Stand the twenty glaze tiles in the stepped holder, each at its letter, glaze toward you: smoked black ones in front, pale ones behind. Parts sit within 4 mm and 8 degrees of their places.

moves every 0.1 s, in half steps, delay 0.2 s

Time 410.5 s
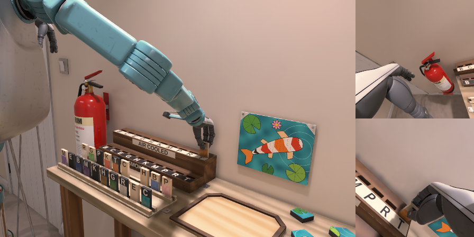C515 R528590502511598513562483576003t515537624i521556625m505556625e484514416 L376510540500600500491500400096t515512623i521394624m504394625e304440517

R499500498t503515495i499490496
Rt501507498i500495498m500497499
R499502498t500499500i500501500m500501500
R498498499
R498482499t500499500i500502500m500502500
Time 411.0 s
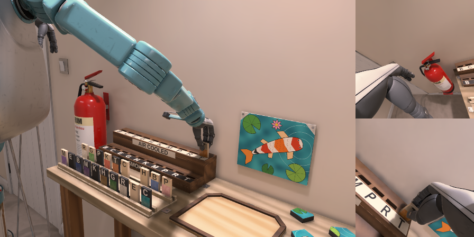C515 R528589501511598513562483576004t515536624i521556625m505556625e484514416 L376510540500600500491500400096t515512623i521394624m504394625e304440517

R500462500t500498500i500502500m500502500
R497436495t500496500i500503500m500504500
R489424487t500494500i500506500m500506500
R472438467t500496500
R456462448e465496432
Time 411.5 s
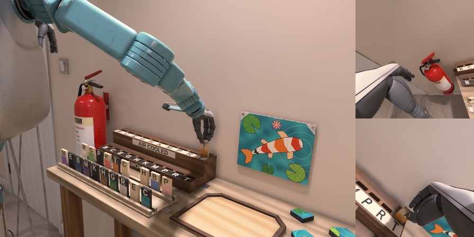C515 R527580500512598513562482576012t515532624i521560625m505561625e485509413 L376510540500600500491500400096t515512623i521394624m504394625e304440517

R446492433e437526422
R442516426502500499500e416544422
R440536425
R439544429502500499500
R440548431
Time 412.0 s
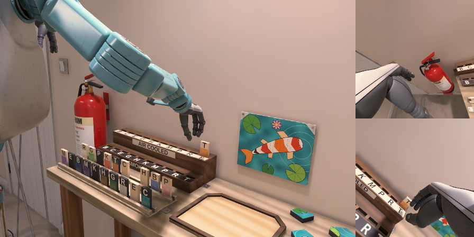C515 R513577483512598514562481576019t515530624i521564625m505564625e470512392 L376510540500600500491500400096t515512623i521394624m504394625e304441517

R442552432502502501500
R446556435
R450560440
R465560455501500498500
R478554473
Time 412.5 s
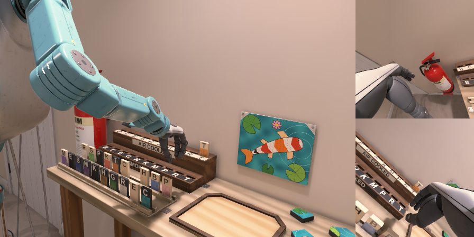C515 R500589467513598516563480575019t515530624i521564625m505564625e452516383 L376510540500600500491500400096t515512623i521394624m504394625e304441517

R491534489
R497512497
hold
hold
R500500500
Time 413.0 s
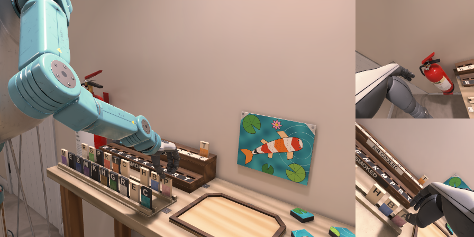C515 R496598462514598516562479575019t515530624i521564625m505564625e443520382 L376510540500600500491500400096t515512623i521394624m504394625e304440517

hold
hold
hold
R500520500t500502500i500498500m499498500
R500538500t500505500i500495500m499495500
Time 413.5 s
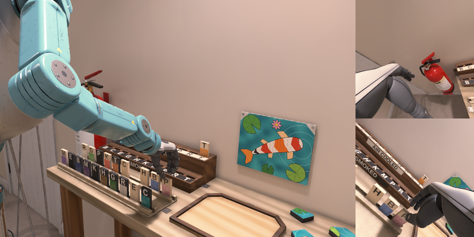C515 R496598462514598516562479575019t515530624i521564625m505564625e443520382 L376510540500600500491500400096t515512623i521394624m504394625e304441517

R499542502t500505500i500495500m500495500
R499534502t500505500i500494500m500494500
R500520500t500504500i500494500m500494500
Rt500504500i500494500m500494500
Rt500502499i500497499m500499499
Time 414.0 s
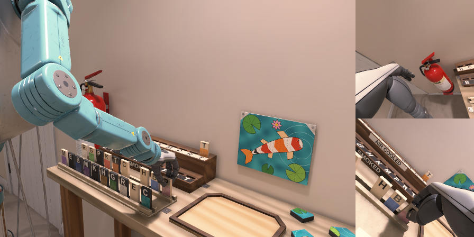C515 R496606462514598516562479575008t515535624i521558626m504558626e442524385 L376510540500600500491500400096t515512623i521394624m504394625e304441517

Rt501509497i500495497m500498498
Rt502516494i499491496m500496497
R500496500t502517494i499490496
R499474502m501494497
R501448502i499489496
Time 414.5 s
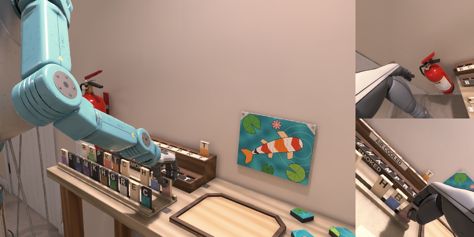C515 R495606462514598516562479575004t515537624i521556625m504556625e442524385 L376510540500600500491500400096t515512623i521394624m504394625e304441517

R503420505
R504404514499498502500
R510412538
R515432564
R521456589e558520543
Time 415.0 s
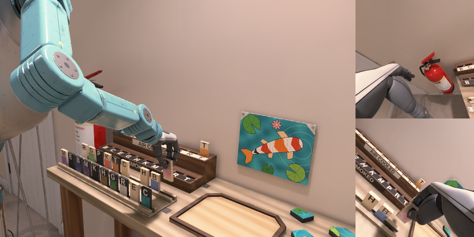C515 R497587466513598516562480576004t515537624i520555625m504556625e448515380 L376510540500600500491500400096t515512623i521394624m504394625e304440517

R523472602
R526480607498500501500
R526480609
R526480609
R526480609
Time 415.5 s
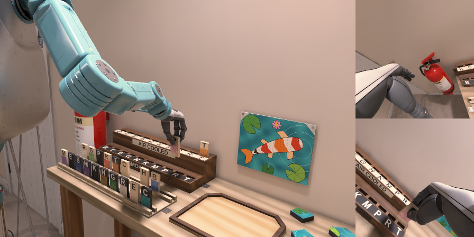C515 R503579492512598514562481576004t515537624i520555625m504556625e464522397 L376510540500600500491500400096t515512623i521394624m504394625e304441517

R525488603500500500500
R521500589
R514524560e516514563
R506542531500500500500
R501532511
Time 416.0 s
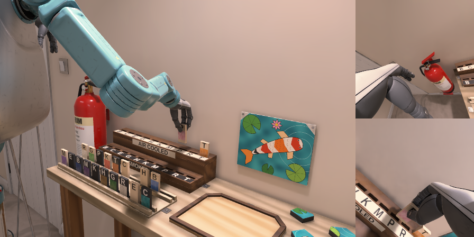C515 R508578516512598514563482576004t515537624i520555625m504556625e474528419 L376510540500600500491500400096t515512623i521394624m504394625e304441517

R499512502
hold
Rt501516494m500495498
hold
R500504500
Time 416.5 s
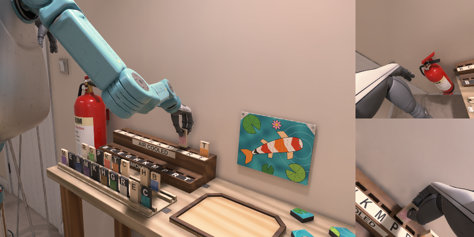C515 R509582517512598514562482576004t515537624i520555625m504556625e473529421 L376510540500600500491500400096t515512623i521394624m504394625e304441517

R500508500499498502500
R501510502499496504500
R501510502
R502510501
R500510500
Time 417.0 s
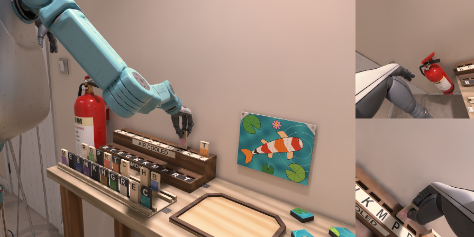C515 R509584518510599514561483577004t515537624i520556625m504556625e474529422 L376510540500600500491500400096t515512623i521394624m504394625e304441517

R500510500
R500512500
R500514500
R500512500
R500512500
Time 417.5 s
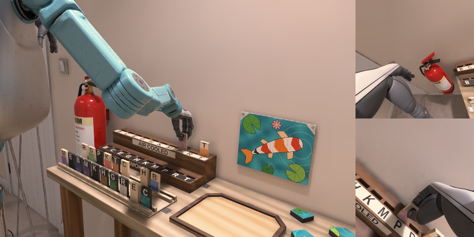C515 R509587518510599514561483577004t515537624i520556625m504556625e473530422 L376510540500600500491500400096t515512623i521394624m504394625e304441517

R500512500
R500510500
hold
hold
R499500498t501513496i500491497m500496499
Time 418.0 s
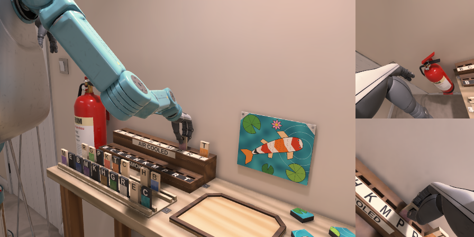C515 R509590518510599514561483577004t515537624i520556625m504556625e472531423 L376510540500600500491500400096t515512623i521394624m504394625e304441517

R499502498t500505499i500497499m500499500
Rt500499500i500501500m500501500
R500498500t500499500
R500480500t500498500i500501500m500502500
R500456500498496501500t500498500i500502500m500502500
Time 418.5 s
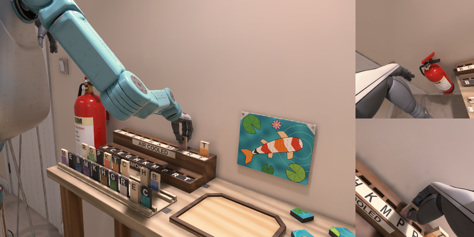C515 R509590517510599514561483577007t515535624i521557626m504557626e472531423 L376510540500600500491500400096t515512623i521394624m504394625e304441517

R501432498485480510500t500495500i500506500m500506500
R497422495470462519500i500506500
R487434488457440521500
R474454480449424519500m500502500e579366553
R467478470453412512500e546408552
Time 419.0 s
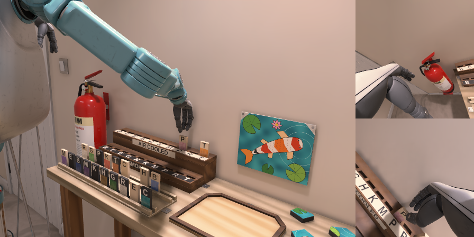C515 R508576516500600500546499589017t515530624i521563626m504563626e484517423 L376510540500600500491500400096t515512623i521394624m504394625e304441517

R461496462465404505500
R460512456481398501500
R461522454494396500500
R462530452499394502500
R461532454500394500500
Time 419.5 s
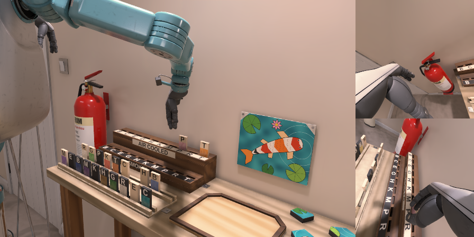C515 R498574505513595473458530586019t515530624i521564626m504564626e495497432 L376510540500600500491500400096t515512623i521394624m504394625e304440517

R464534457500396500500
R466534457501396502500
R466536457501394504500
R467536455500394506500
R471536456497398518500
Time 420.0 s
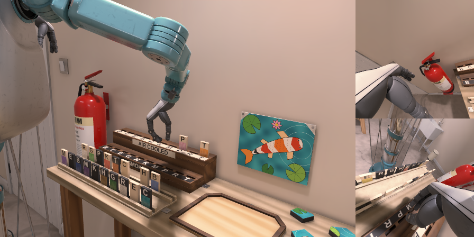C515 R489583494528596495405529516019t515530624i521564626m504564626e494501432 L376510540500600500491500400096t515512623i521394624m504394625e304440517

R476536460491404533500
R477536462481410545500
R474538466472418548500
R472538467470438539500
R471536469476460527500
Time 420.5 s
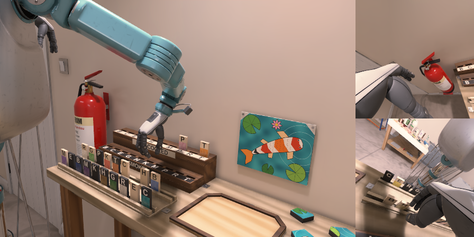C515 R481593483497600497423496437019t515530624i521564626m504564626e488514442 L376510540500600500491500400096t515512623i521394624m504394625e304440517

R481524478486480513500
hold
R500502500498498499500
hold
hold
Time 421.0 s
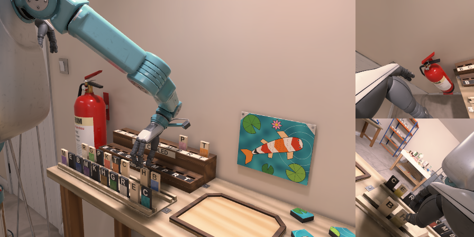C515 R476598478487598484438479425019t515530624i521564626m504564626e483521449 L376510540500600500491500400096t515512623i521394624m504394625e304440517

hold
hold
hold
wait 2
R500520500t500504500i500495500m500496500
R500538500t500505500i500494500m500494500
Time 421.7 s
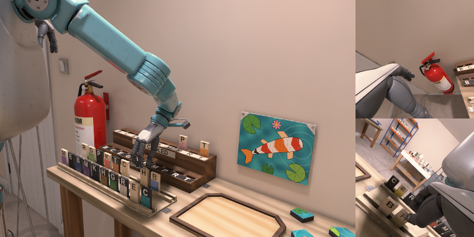C515 R476598478487598484438479425019t515530624i521564626m504564626e483521449 L376510540500600500491500400096t515512623i521394624m504394625e304440517

R500542500t500505500i500493500
R500534500t500505500i500493500m500494500
R500520500t500504500i500493500m500494500
Rt500499500i500498499m500494500
R500502500t501504499i500495498m500499499
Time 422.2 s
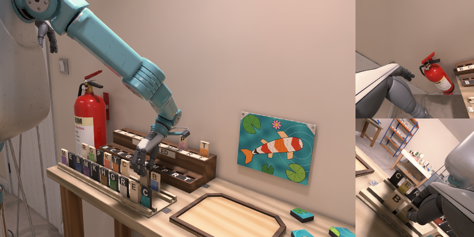C515 R476606478487598484438479425006t515535625i521556627m504556626e479525453 L376510540500600500491500400096t515512623i521394624m504394625e304440517

Rt502512496i500492497m500498498
Rt502519494i499489496m500497497
R500496500t502519493i499487495m501495497
R500476500
R500452500503504497500m500494498
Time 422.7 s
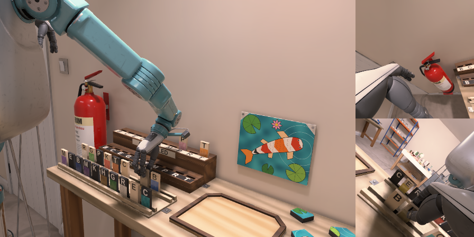C515 R476606478487598484438479425004t515536624i521555626m504556625e479525453 L376510540500600500491500400096t515512623i521394624m504394625e304440517

R500434500515522483500t502517494
R499422502526542472500m500494497
R497420512531562463500e567380415
R495428526528576458500e559364446
R491448547519588462500
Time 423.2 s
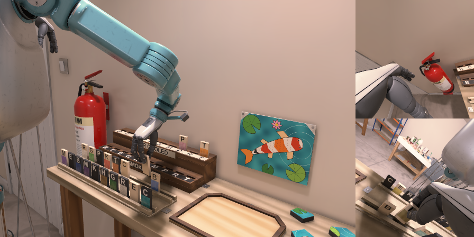C515 R477590480504600501418504443003t515536624i521555626m504556625e491507436 L376510540500600500491500400096t515512623i521394624m504394625e304440517

R493468569510598472500
R501482579505604483500
R506488583502606492500
R506488581501606498500
R506488581500606500500
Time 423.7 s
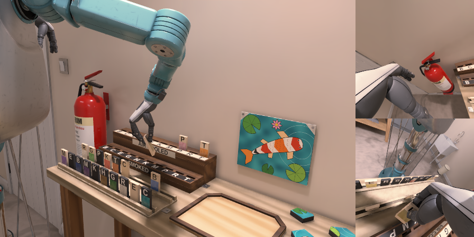C515 R477581494528596495405528516003t515536624i521554626m504556625e496495433 L376510540500600500491500400096t515512623i521394624m504394625e304441517

R506488581500606500500
R506488581500608500500
R507488579502608501500
R510488575506606500500
R509488573519602499500e470556512
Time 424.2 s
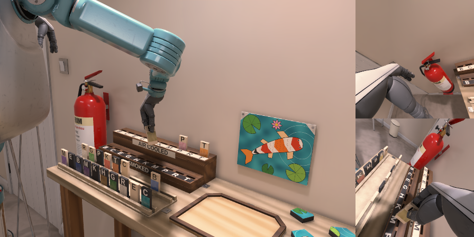C515 R478578514512596473460529587003t515536624i521554626m504556625e492506438 L376510540500600500491500400096t515512623i521394624m504394625e304440517

R507488571535600495500e459566499
R504494566547592488500e444580493
R503500565554582478500e421596501
R500518552544562477500e415588507
R497538534528536483500e429564509
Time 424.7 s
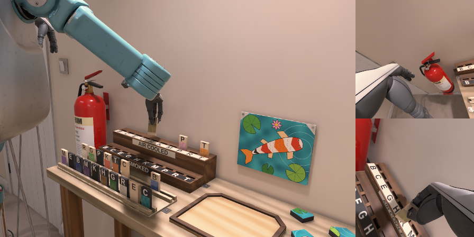C515 R480576536502600502549497587003t515536624i521554626m504556625e479527441 L376510540500600500491500400096t515512623i521394624m504394625e304441517

R498542516513516489500e457536505
R499524504
hold
R499502498
hold
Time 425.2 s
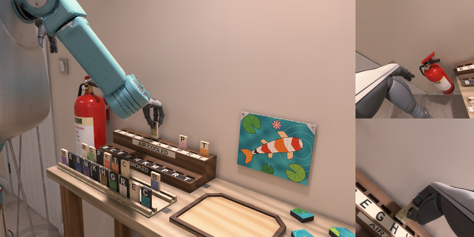C515 R480582541512598514563482576003t515536624i521554626m504556625e469536443 L376510540500600500491500400096t515512623i521394624m504394625e304441517

hold
hold
R502502501502502501500
R502508499502502499500
R502512499504504499500
R502512499
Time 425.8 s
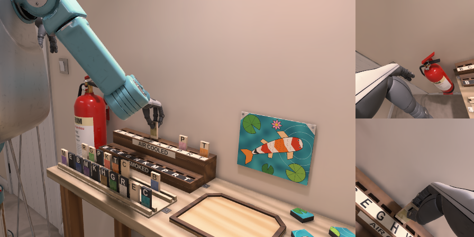C515 R480583541512598515563481575003t515536624i521554626m504556625e468536443 L376510540500600500491500400096t515512623i521394624m504394625e304441517

R502510501
R500510500
R500512500
R500512500
R500512500
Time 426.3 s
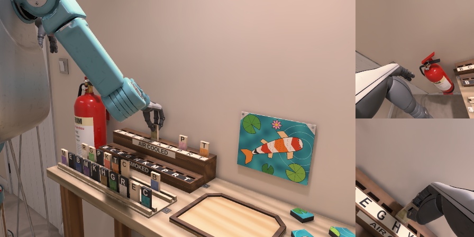C515 R480586541512598516564480574003t515536624i521554626m504556625e466538442 L376510540500600500491500400096t515512623i521394624m504394625e304441517

R500512500
R500512500
R500512500
R500508500
hold
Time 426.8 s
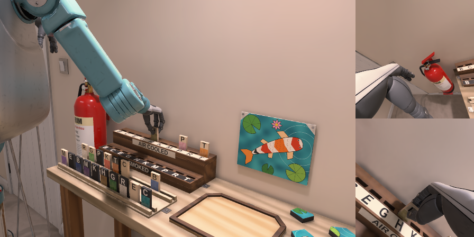C515 R480589541512598516564480574003t515536624i521554626m504556625e466538442 L376510540500600500491500400096t515512623i521394624m504394625e304441517

hold
hold
R498502499t502513496i499490496m500496499
Rt501505499i500496499m500499500
Rt500499500i500501500m500501500
R499500498t500499500i500501500
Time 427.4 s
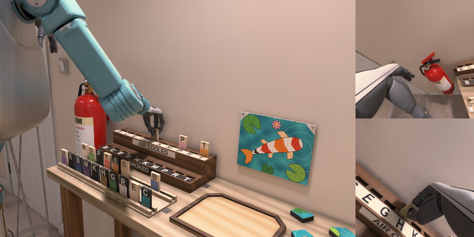C515 R480590541512598516564480574004t515536625i521555626m504556626e465538442 L376510540500600500491500400096t515512623i521394624m504394625e304441517

R498484499t500498500i500502500m500502500
R500462500t500498500i500502500m500502500
R497436495t500495499i500507499m500505499
R489422487i500508499m500506499
R474436468t500497500m500505500e520486474
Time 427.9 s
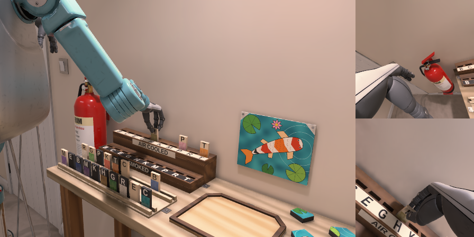C515 R480582541512598516564480574012t515532624i522559626m504559625e467537441 L376510540500600500491500400096t515512623i521394624m504394625e304441517

R458462449i500502500
R446494435
R439516429500498500500t501500500
R438534426499498498500
R439542429
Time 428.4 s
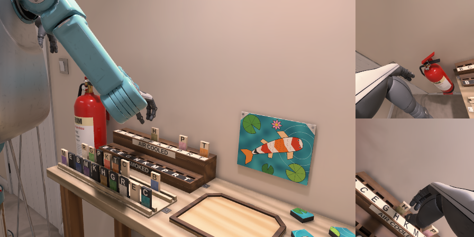C515 R469575527512598517564479574020t515529624i522564625m504564625e467536430 L376510540500600500491500400096t515512623i521394624m504394625e304441517

R441548429e467504441
R442550432
R446556435
R450562440500498500500
R462560456
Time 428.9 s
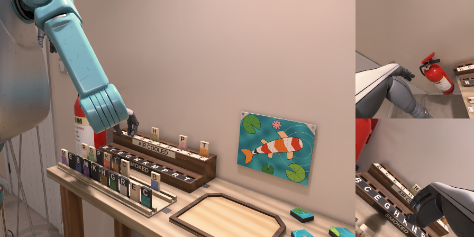C515 R455586510513598516563479575020t515529624i522564625m504564625e460537417 L376510540500600500491500400096t515512623i521394624m504394625e304440517

R476554473
R491534489
hold
R500500500
hold
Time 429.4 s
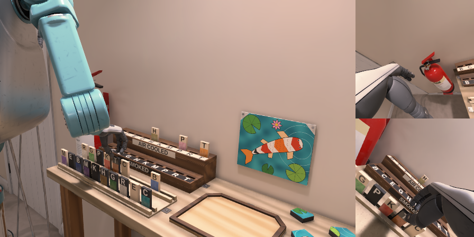C515 R448598502513598516562479575020t515529624i522564625m504564625e452538409 L376510540500600500491500400096t515512623i521394624m504394625e304441517

hold
hold
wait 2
R502520501t500504500i500495500m500496500e504502507
R502538501498498499500m500495500
R500542500t500504500i500494500m500495500
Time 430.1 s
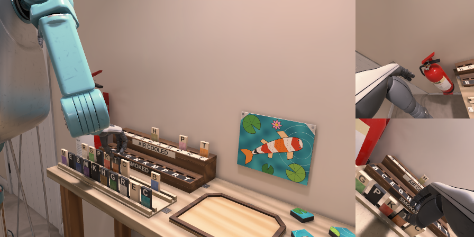C515 R447598502513598516563479575019t515529624i522564625m504564625e452539409 L376510540500600500491500400096t515512623i521394624m504394625e304441517

R500534500t500504500i500494500m500495500
R500520500t500504500i500494500m500495500
Rt500504500i499494500m500495500
Rt500501500i499498499m500499500
Rt501507498i499494498m500498499
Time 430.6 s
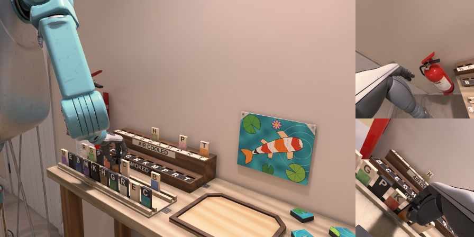C515 R448606502513598516562479576007t515534624i522556626m504557626e451540411 L376510540500600500491500400096t515512623i521394624m504394625e304441517

Rt501514495i499491496m500497498
R500498500t502518493i499488495m501495497
R500480500t502516494
R502456501t502517494i499487495m501494497
R505428504
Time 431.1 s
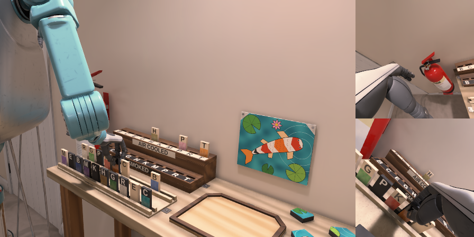C515 R448606502513598516562480576004t515536624i521555626m504556625e451540410 L376510540500600500491500400096t515512623i521394624m504394625e304441517

R510412507e532482497
R528416512
R551434512
R576462505499500502500
R595486493
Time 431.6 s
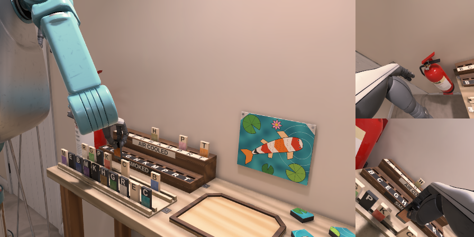C515 R452587504513598516562480576004t515536624i520554626m505555625e460535410 L376510540500600500491500400096t515512623i521394624m504394625e304440517

R604498483e561440484
R604500477498502499500e557436483
R601500472e547436480
R600500468e538438477
R601500466e531442478
